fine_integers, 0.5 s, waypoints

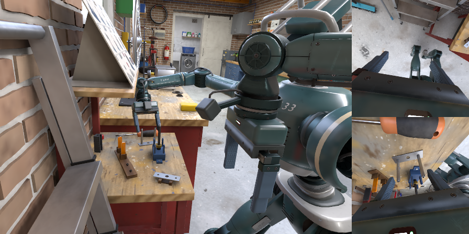R 466 -350 75, -17 54 -83, -94 -33 -2, 86. L 320 266 227, 0 0 -100, 0 -100 0, 110. Base. Camera 491 575 444, -15 -94 -32, -99 13 6
46638,-35035,7460,-22104,15581,6689,8634,32025,26594,22666,31415,0,-8,11000,0,0,0

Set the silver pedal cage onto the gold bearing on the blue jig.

46611,-35016,6488,-22079,15671,6943,6434,32016,26589,22692,31413,-5,0,11000,-12,-7,0
